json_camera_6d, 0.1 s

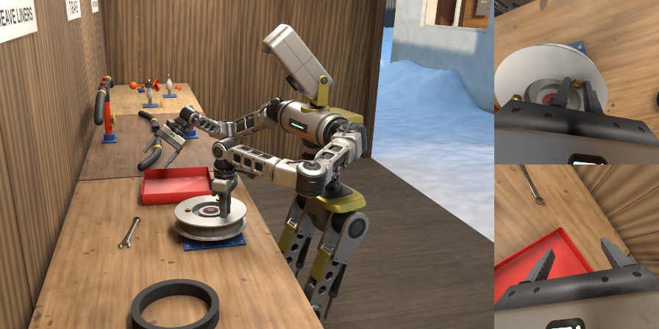R -352 -27 1818, -61 79 -12, -80 -60 7, 88. L -70 151 1501, -1 94 33, -30 31 -90, 25. Base. Camera 753, 0 -94 -33
{"right": {"position": [-0.352, -0.027, 1.818], "rotation": [0.017, -0.133, -0.991, -0.796, -0.602, 0.067], "gripper": 0.088}, "left": {"position": [-0.070, 0.151, 1.501], "rotation": [0.955, 0.102, -0.278, -0.297, 0.312, -0.903], "gripper": 0.025}, "base": [0.000, 0.000, 0.000]}

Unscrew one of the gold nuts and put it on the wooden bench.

{"right": {"position": [-0.352, -0.027, 1.818], "rotation": [0.017, -0.133, -0.991, -0.796, -0.602, 0.067], "gripper": 0.088}, "left": {"position": [-0.070, 0.151, 1.501], "rotation": [0.710, 0.237, -0.663, -0.704, 0.228, -0.673], "gripper": 0.025}, "base": [0.000, 0.000, 0.000]}
